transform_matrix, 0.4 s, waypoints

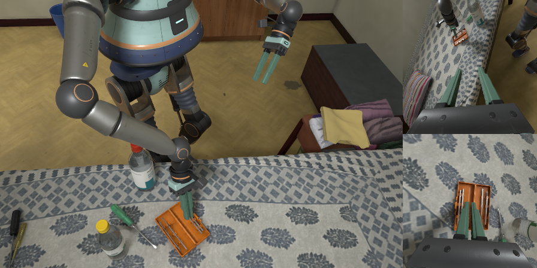R 487 -348 72, 38 -25 -89, -19 -96 19, 4. L 420 87 304, 9 -69 -72, -84 34 -42, 40. Camera 730 -609 896, -39 50 -77, 76 64 3
right matrix: 0.907 -0.192 0.375 0.487 -0.100 -0.963 -0.251 -0.348 0.409 0.190 -0.892 0.072; gripper: 0.004
left matrix: -0.538 -0.838 0.085 0.420 -0.640 0.341 -0.688 0.087 0.548 -0.425 -0.720 0.304; gripper: 0.040

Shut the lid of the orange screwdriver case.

right matrix: 0.907 -0.193 0.375 0.487 -0.101 -0.963 -0.251 -0.348 0.410 0.190 -0.892 0.068; gripper: 0.007
left matrix: -0.538 -0.838 0.085 0.420 -0.641 0.342 -0.687 0.087 0.547 -0.425 -0.721 0.304
